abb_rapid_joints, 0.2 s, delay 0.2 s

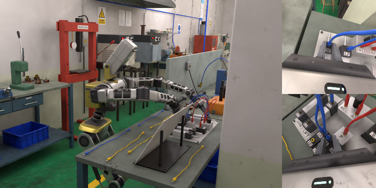R joints 97 0 -110 72 79 -33 34, 563 158 70, 46 54 -71, 76 -65 0, 23. L joints 92 44 -103 60 91 -35 9, 702 333 71, 70 -13 -70, -18 -98 0, 20. Torso joints 357. Base. Camera 840 -1784 672, -30 93 -22, 95 31 4
T_ROB_R: MoveAbsJ [97.5,0.3,-109.8,71.7,79.3,-32.7,34.0], vmax, fine, tool0;
T_ROB_R: g_MoveTo 23.1;
T_ROB_L: MoveAbsJ [91.8,44.3,-103.1,60.4,90.8,-35.0,8.9], vmax, fine, tool0;
T_ROB_L: g_MoveTo 20.0;
Set_torso [356.6];
Set_base [0.0,0.0,0.0];

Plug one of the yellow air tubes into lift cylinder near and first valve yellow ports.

T_ROB_R: MoveAbsJ [97.6,0.5,-109.5,71.7,79.6,-32.8,33.8], vmax, fine, tool0;
T_ROB_R: g_MoveTo 27.7;
T_ROB_L: MoveAbsJ [91.9,44.2,-102.7,60.1,91.6,-35.9,8.2], vmax, fine, tool0;
T_ROB_L: g_MoveTo 27.7;
Set_base [-0.1,0.0,0.0];
